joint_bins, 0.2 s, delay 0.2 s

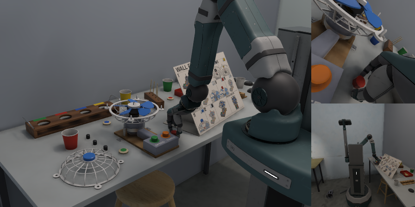R joints 90 37 134 -28 0, 75 -440 17, 0 0 -100, 0 -100 0, 23, tips 15 19 125, 15 70 125, 6 43 74. Torso joints 638. Base. Camera 672 505 580, -44 -82 -37, -88 47 2

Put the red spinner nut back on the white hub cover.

128 128 128 128 128 30 128 131 128 128 126 128 128 128 128 128 128 128 128
